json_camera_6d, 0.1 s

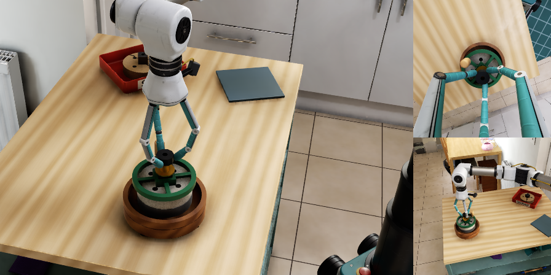R -84 37 1234, -5 80 60, 36 58 -73, 31, tips 0 -21 198, 22 5 199, -15 17 199. Base. Camera 932, 4 -80 -60
{"arm": {"position": [-0.084, 0.037, 1.234], "rotation": [0.932, -0.181, 0.314, 0.359, 0.576, -0.734], "gripper": 0.031, "thumb": [0.000, -0.021, 0.198], "index": [0.022, 0.005, 0.199], "middle": [-0.015, 0.017, 0.199]}, "base": [0.000, 0.000, 0.000]}

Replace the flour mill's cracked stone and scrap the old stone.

{"arm": {"position": [-0.084, 0.034, 1.231], "rotation": [0.908, -0.216, 0.358, 0.415, 0.563, -0.714], "gripper": 0.033, "thumb": [0.000, -0.022, 0.198], "index": [0.022, 0.006, 0.199], "middle": [-0.017, 0.017, 0.199]}, "base": [0.000, 0.000, 0.000]}
